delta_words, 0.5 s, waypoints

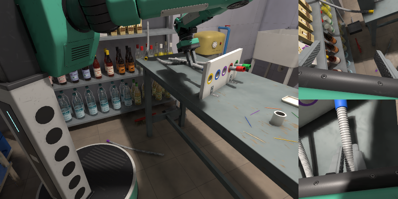R 221 251 808, 24 89 -40, -90 5 -43, 18. L -461 -74 1250, 66 68 32, 3 40 -91, 110. Camera 1148, -2 50 87, 100 3 0

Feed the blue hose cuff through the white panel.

R right 4 up 5 near 3 ccw 1 close 18 L away 1
